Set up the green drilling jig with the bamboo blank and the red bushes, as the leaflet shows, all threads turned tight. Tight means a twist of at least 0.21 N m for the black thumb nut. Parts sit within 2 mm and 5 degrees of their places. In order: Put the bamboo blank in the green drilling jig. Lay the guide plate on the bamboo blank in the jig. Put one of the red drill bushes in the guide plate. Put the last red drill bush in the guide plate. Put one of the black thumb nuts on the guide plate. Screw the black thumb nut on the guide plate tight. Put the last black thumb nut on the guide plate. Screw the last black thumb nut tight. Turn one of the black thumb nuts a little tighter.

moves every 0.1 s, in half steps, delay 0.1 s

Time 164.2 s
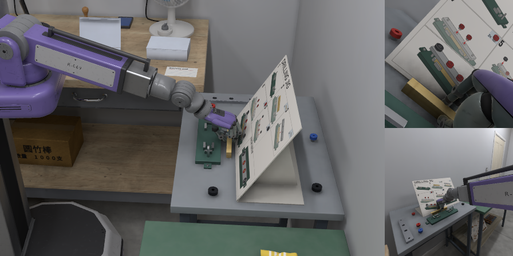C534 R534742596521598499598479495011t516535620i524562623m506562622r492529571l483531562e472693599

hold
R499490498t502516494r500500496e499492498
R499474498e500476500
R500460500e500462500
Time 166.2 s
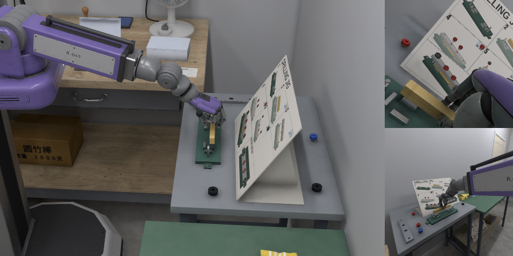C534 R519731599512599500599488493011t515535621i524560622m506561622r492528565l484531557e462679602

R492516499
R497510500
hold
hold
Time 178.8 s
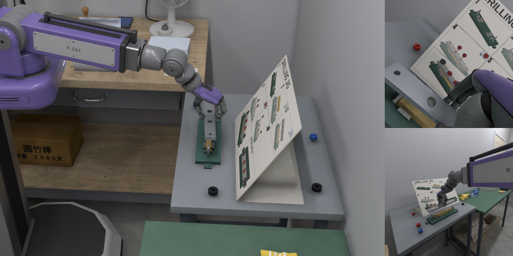C534 R518723600500600500600500503029t515525621i521569623m504568623r488568619l472567608e465670601

R498518497500502500500
hold
hold
R499498498
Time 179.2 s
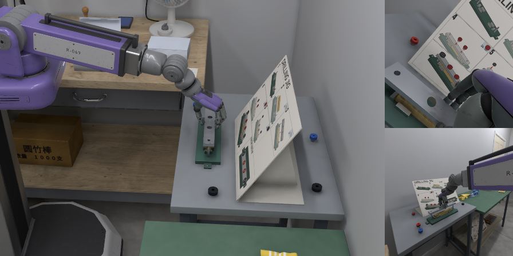C534 R518727599500600500600500500029t515525621i521569623m504568623r488568619l472567608e466673600

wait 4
R498500501502500499500
R498502501503502498500
R498506501
R498508501
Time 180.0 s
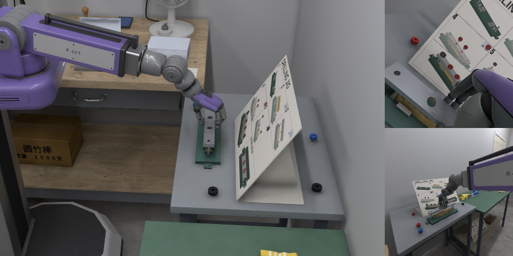C534 R518728599500600501600500500029t515525621i521569623m504568623r488568619l472567608e465674600

R497508500
R497508500
R499508498
R500508500
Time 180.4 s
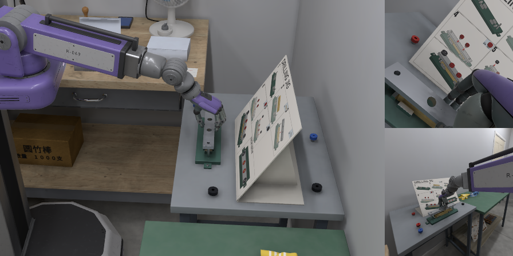C534 R517730599501600501600499499029t515525621i521569623m504568623r488568619l472567608e465676600

R500508500
R497508500
R497508500
R499508498
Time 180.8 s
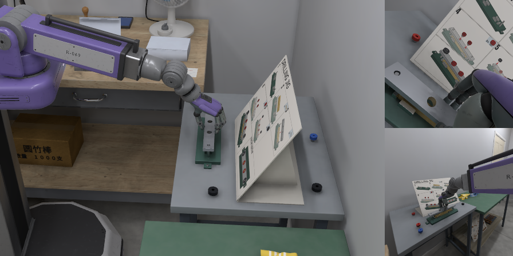C534 R518732599501600501600499499029t515525621i521569623m504568623r488568619l472567608e465678600

R499508498
R499506498
hold
hold
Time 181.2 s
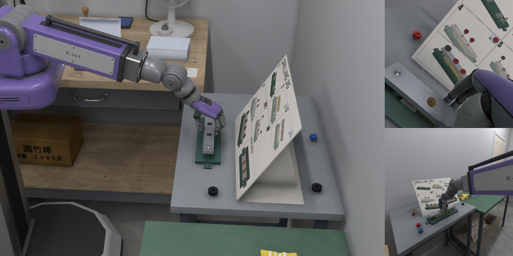C534 R518735599501600501600499499029t515525621i521569623m504568623r488568619l472567608e465679600

hold
Rt500511497i500495499m501496499r500499500
Rt500499500i500499500m500499500r500499500
R500496500i500501500m500501500r500501500l500501500
R500494500i500501500
Rt500500499i500501500m500501500r500502500l500502500
R497494500i500502500m500502500r500502500l500502500
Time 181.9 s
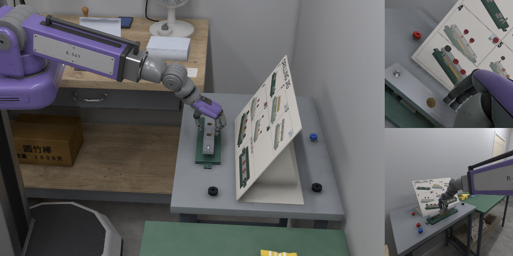C534 R518734599501600501600499499033t515522622i521570623m504570623r488569619l472568608e465679600

R497484500t500496500i500505500m500505500r500506500l500505500
R499472498t500493500i500508500m500509499r500509500l501508499
R499462498t500494501m500508500l501509499
R500458500r500505500
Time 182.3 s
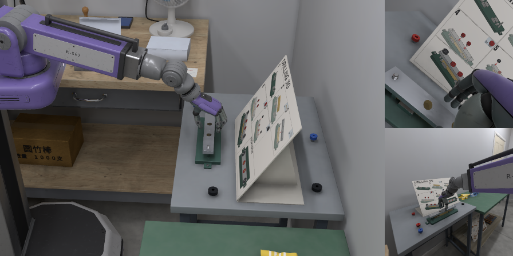C534 R518730599501600501600499499043t515518621i521576623m504576623r488576619l473574607e465677600

R498460501l500503500
R498470501
R499482498l499502500
hold
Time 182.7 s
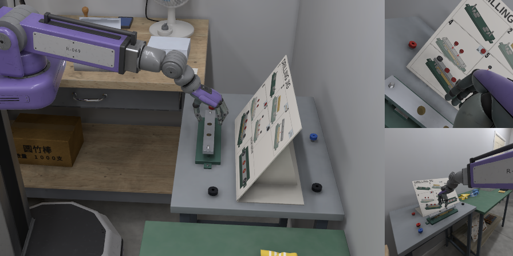C534 R518724599501600501600499499048t515516622i521579623m504579623r488579619l473579607e465671600

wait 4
R500500500
hold
hold
hold
Ri500502500m500499500
Rt500494501i499508500m501490497r500495499l500499500
Rt500485501i497516498m501474487r500481495l502487501
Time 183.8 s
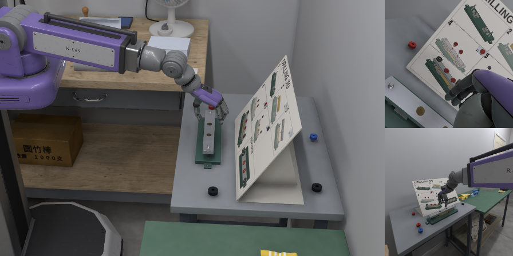C534 R518724599501600501600499499048t515516622i521579623m504579623r488579619l472581607e465671600

Rt500478500i495521496m501467478r502464480l505469493
Rt501480499i496517496m502469469r503460465l509458475
Rm501481476r504471465l507467469
Rr503487477l505482471
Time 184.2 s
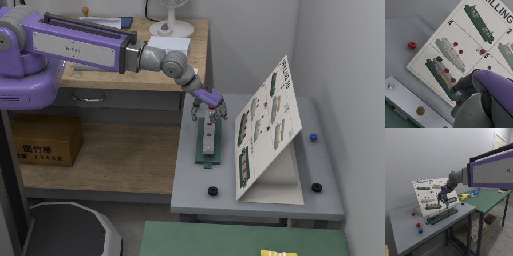C534 R518724599501600501600499499062t515496623i517600620m505546602r489545602l476551601e465671600

Rt500498500m501497494r500496491l503494484
Rr500499497l502499494
R499500508500496500500t500504500i500497501l502499497
R499502523500492500500t500508500i500494502l501500498
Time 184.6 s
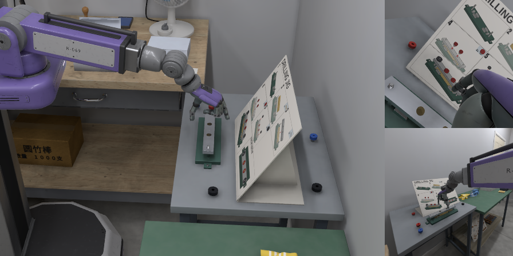C534 R518723599501600501600499499065t515490622i516603619m506537587r491531579l481533573e465671600

R499506544500486500500t500510500i500492503
R500506563500482500500t500511500i500492502
R502508579500478500500t500511500i499492502
R502508594500474500500t500511500i499491502
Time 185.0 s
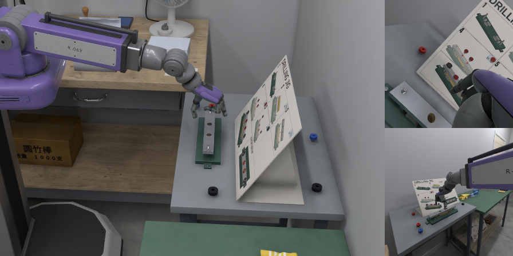C534 R518725607501600501600499507051t515500622i516595621m506536587r491531578l481532571e466671605

R502512601500472500500t499510500i499492502
R503514605500470500500t500507500i500491501
R505516601500472500500t500506500i500490501
R506514596501472502500i500489500
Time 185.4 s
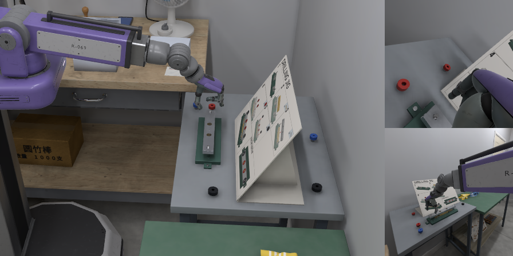C534 R519727626500600500597500526034t515512622i515585623m506536587r491531578l481532571e468673617

R504512583501476502500t500504500i500497500
R505514567502480499500t500505500
R504520548502484499500t500505500i500499500
R502524528t500500499i500497500
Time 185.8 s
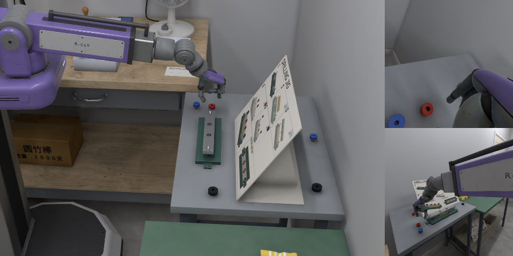C534 R520730643500600499591500541025t515517622i515578623m506536587r491531578l481532571e472676627

R500520510t500501500
Rt500501500i500497500
Rt500507499i500492499m500499498r500500498l501500499
R499498498500498500500t500501500i499500500m499500500r500500499l501500500
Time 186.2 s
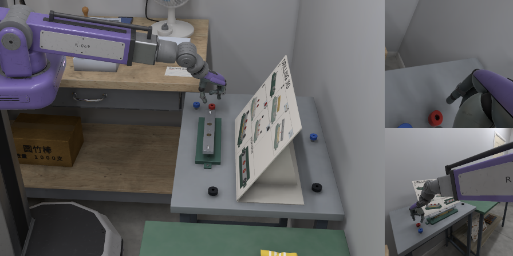C534 R521734647500600500589500545021t515520622i515575623m506536587r491531578l481532571e473679629

Ri500502500
Rm500500501
R499500498
R499510498
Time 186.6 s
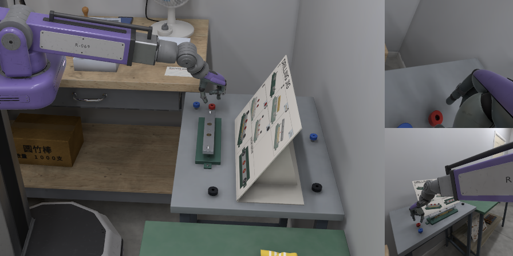C534 R521734647500600500589500546019t515521622i515574623m506536587r491531578l482532570e473679629

R499520498t500503500i500498500
R499526498
R499526498t501509498i501492499m500499498r500499498l501500499
R499524498t500501500i500498500m500501500r500500501l500500501
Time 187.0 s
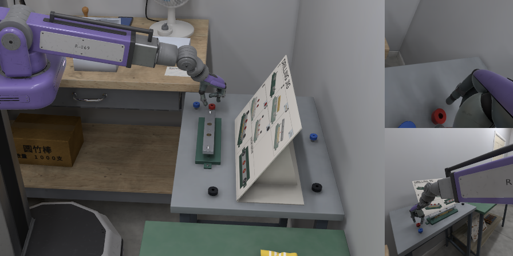C534 R521738647500600500589500546017t515523622i515573623m506536587r491531578l482532570e474682629

R499518498t500505499i500495500m500500499r500500499l501500500
R499508498t499497501i499503501m500501501r500500501l500500501
Ri499502500
hold
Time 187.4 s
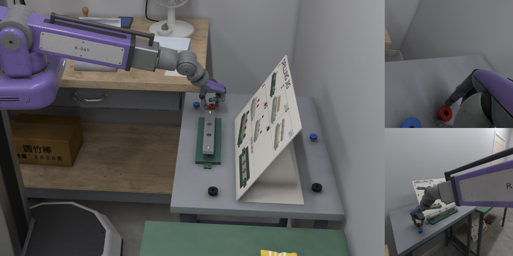C534 R521742647500600500589500546011t515527621i516569623m506536586r491531578l482532570e474685629

Rt500503500i500494499
Rt500506500i500494500
Ri500496500
Rt500505500i500498500
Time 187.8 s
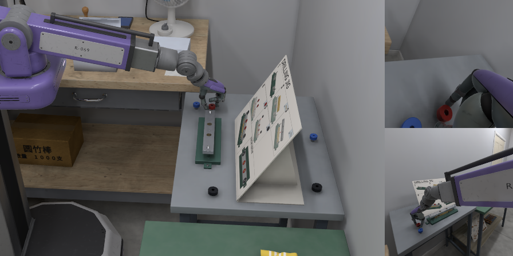C534 R521742647500600500589500546010t515527622i515567623m506537587r491531578l481532570e474685629

Rt500502499r500500499
Rt501509497i501491498m500499497r500500497l501500498
Rt502515494i503484496m500498496r500499496l502499496
Rt502517494i503482496m500498496r500499496
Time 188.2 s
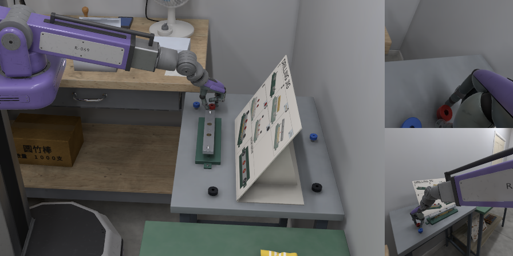C534 R521742647500600500589500546007t515530622i515566623m506537586r491531578l481532570e474685629

Rm500498496r500499496l502500496
Rm500498496r500499496l502500496
Ri502484496m500499496r500499496
Ri502485496m500499496r500499496l501499496
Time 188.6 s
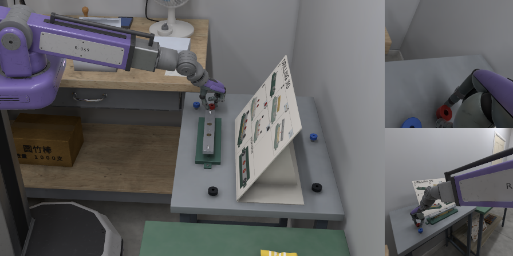C534 R521742647500600500589500546004t515530622i516564623m506534581r492530573l483531565e474685629

Rt502517494m500499496r500499496l500499496
R499496498m500499496r500499496
R499482498m500499496r500499496l500500497
R499464496502502499500m500499496r500499496
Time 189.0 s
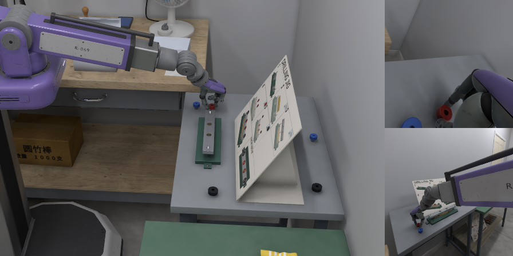C534 R521741647500600500589500546003t515530622i516564623m506533576r492528569l483530560e474684629

R500444483502506499500m500499496r500500496
R500434466500512500500
R500434437500522500500m500500497l501501499
R500444412500530500500
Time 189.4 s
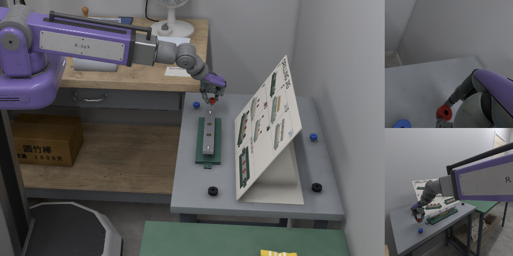C534 R521732644500600500591500542003t515530622i516564623m507532572r492528566l483530558e473678627

R497456397500534500500r500501497
R495464399500536500500
R493476402498534501500
R491488411498530501500
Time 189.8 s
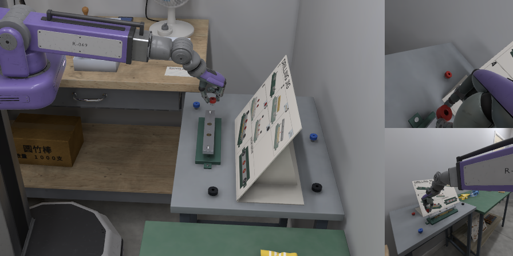C534 R520723626500600501598500521003t515530622i516564623m507532570r492529564l484531556e469670617

R491496421498524501500
R490500434499522498500
R491512452499516498500
R494524470497510500500
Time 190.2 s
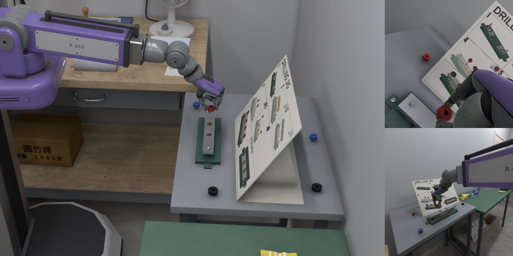C534 R519722610500600501600500504003t515530622i516564623m507532570r492529564l483531556e466669608

R497528485498504501500
R498524494
R499514498
hold
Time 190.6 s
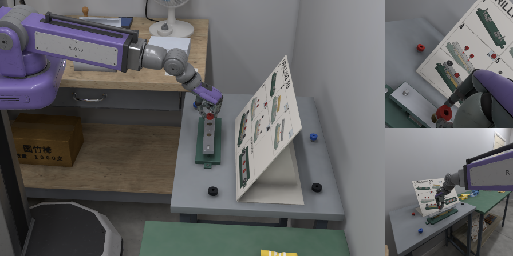C534 R518727606500600500600500499003t515530622i516564623m507532570r492529564l483531556e465673606

hold
hold
R499500498
hold
R499504498
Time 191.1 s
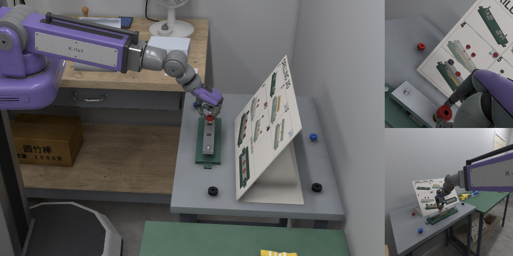C534 R518728606500600500600500499003t515530622i516564623m507532570r492529564l483531556e465673606

R499506498
R499510498
R497510500
R497510500
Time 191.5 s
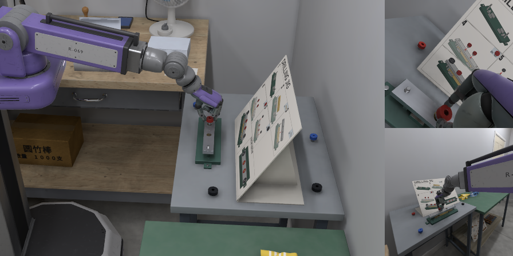C534 R518729606500600500600500499003t515530622i516564623m507532570r492529564l483531556e466675606

R500508500
R500508500
R500510500
R499508498
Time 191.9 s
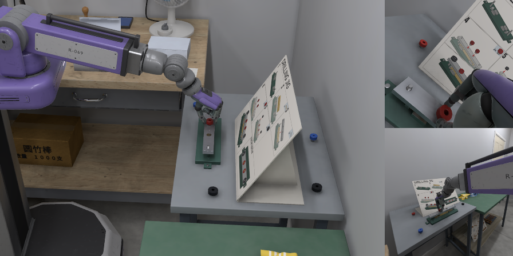C534 R518731606500600500600500499003t515530622i516564623m507532570r492529564l483531556e466676606

hold
hold
hold
Rt501508497i500492498r500500499
R499498498t500499500i500499500r500499500
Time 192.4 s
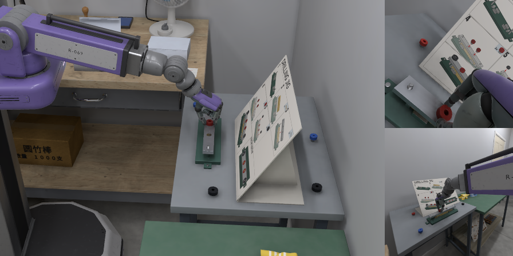C534 R518732606500600500600500499003t516530622i516564623m507532570r492529564l483531556e466677606

R499496498i500501500r499500500
Rt500499500r500500499
R498496501i501500500r500501500
R498492501t500502500i500498500
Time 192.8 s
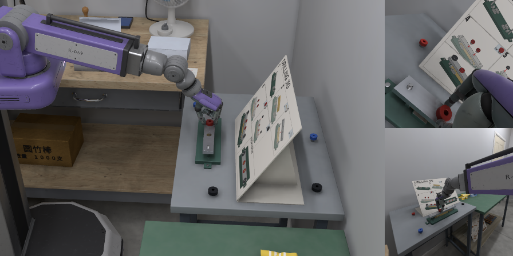C534 R518732606500600500600500499006t516529622i516566623m507532570r492529565l484531556e466677606

R500476500t500498500i500502500
R501462502t500493500i500507500m500500503r500500502l500500502
R515456521494498499500t500491500i500509500m500501506r499501507l499500505
R529462545487496499500t499494500i499506500m500500509r499501506l499500510
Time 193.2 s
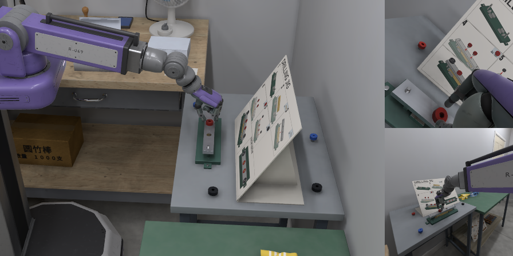C534 R518728607500600500600500499008t515527622i516568623m507532570r493529565l484531557e466674607

R549480573480494499500m500503510l499500506
R560500590477492499500r500501503l500500505
R567506600477492499500m500502505r500501503
R568506601479492498500m500501503
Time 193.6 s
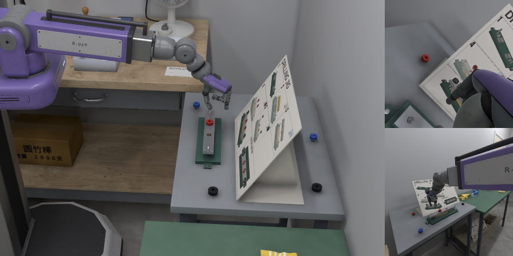C534 R527724618500599488600500503019t515521622i515574623m507534581r492530572l482531564e474670620

R571508599481492497500m500501503r499501503l500501502
R575516589482492498500m500501503l500501502
R582520572481494497500m499501503r500500502l500501502
R586522550481494497500r500500502l500501502
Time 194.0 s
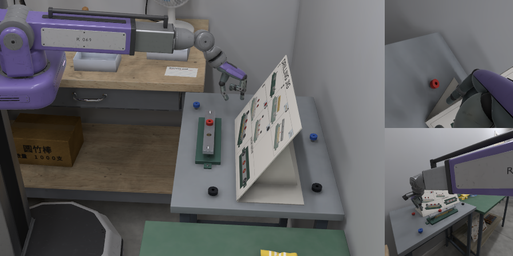C534 R542726637501597474600501508019t515521622i515574623m507535585r491531576l482532567e489673640

R578522521482494495500l500501502
R565522496485494496500l500500503
R542526487491496497500
R522526487493498497500
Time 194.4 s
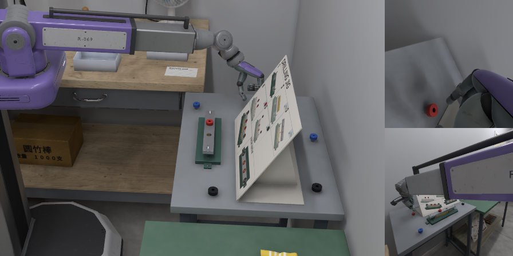C534 R558730643504592462599500511019t515521622i515574623m506536587r491531578l482532569e504679650

R506518491
hold
hold
hold
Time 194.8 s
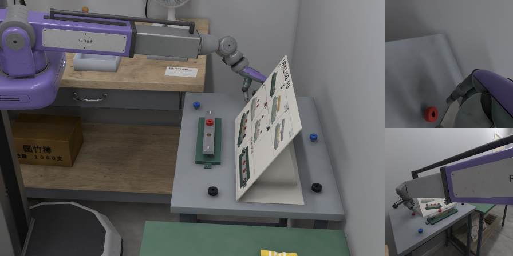C534 R561734641505591459599500512019t515521622i515574623m506536587r491532579l482532570e507683649

hold
hold
R499496498
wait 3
R498508497
R496520498t500501500i500497500
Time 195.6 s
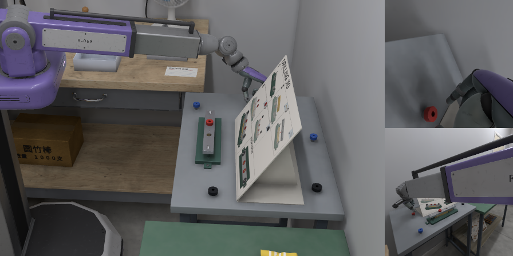C534 R561734641505591459599500512019t515521622i515574623m506536587r491532579l482532570e507683649

R496528498
R499528498t501508499i501491499m500500498r500499498l501500499
R499522498t500502500i500499500m500501500r500500499l500501500
R499516498t500504499i500495499
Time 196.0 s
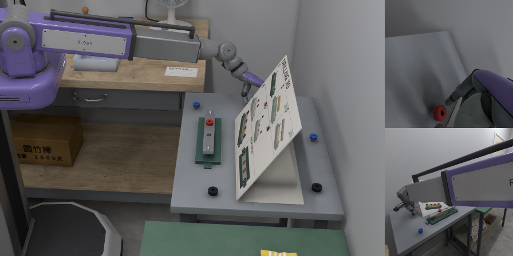C534 R560740641505591459599500512013t515524621i516569623m506536586r491531578l482532570e506687649

Rt500499500i499503500
R499502498l500500501
hold
Rt500502501i500500501
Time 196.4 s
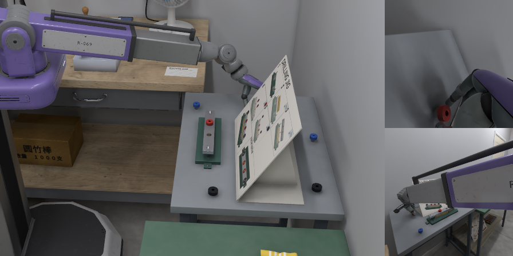C534 R561742641505591459599500512014t515525621i515570623m506537587r491532578l482532570e507689649

Rt500504500i500498500
Rt500504501i500497500
Rt500504500i500495499
Rt500504500i500496500
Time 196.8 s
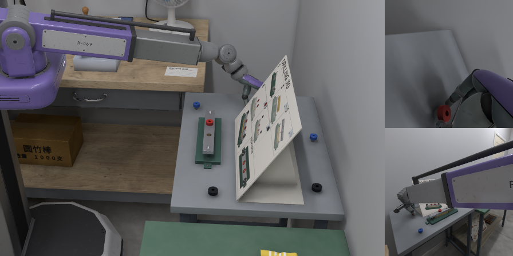C534 R561742641505591459599500512009t515528622i515568623m506537587r491532578l482532570e507689649

Rt500505500
Rt500503499i501500500m500499500
Rt501509497i501493499m501498497r500499497l501500498
Rt501515494i502485496m501498496r500499496l502499496
